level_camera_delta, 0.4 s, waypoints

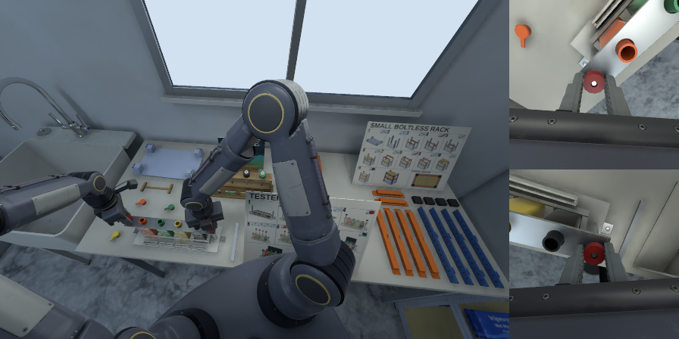R -156 668 266, 0 100 0, 96 0 27, 25. L -459 666 293, 0 100 0, 54 0 -84, 27. Base. Head -25 52. Camera 799, 0 79 61, 100 0 0

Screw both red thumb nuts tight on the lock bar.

R501501501500610500490 L500501500500607500491 B500500500 E501500
